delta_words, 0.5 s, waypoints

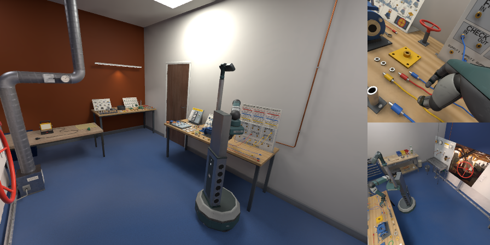R 694 831 2043, -23 96 18, 65 2 76, 13, tips 15 27 124, 15 67 125, 6 44 74. Base. Camera 1711, 2 28 96, 100 -5 0

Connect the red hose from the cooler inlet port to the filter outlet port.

R left 4 down 31 tipaway 1 cw 1 tipleft 1 close 1t501499500i500500500m500500500 B500500500
